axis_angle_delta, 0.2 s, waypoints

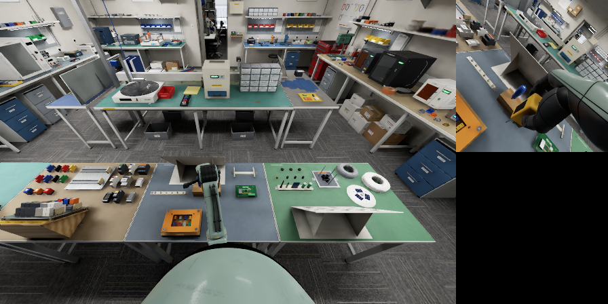R 586 133 274, 1 0 -100, 95 30 1, 36, tips 19 26 149, 30 82 150, 9 81 150, -13 52 67. Base. Head 0 45. Camera 111 0 983, 71 0 -71, 0 -100 0

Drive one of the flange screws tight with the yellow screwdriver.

position: -4.8 1.4 0.0; rotation: 0.00 0.06 1.00 8.0; gripper: 2.1; thumb: 0.3 2.8 -0.7; index: -0.2 -1.5 -0.4; middle: -0.1 -1.3 -0.4; ring: 0.0 0.0 0.0
base: 0.0 0.0 0.0
head: 0.0 0.1
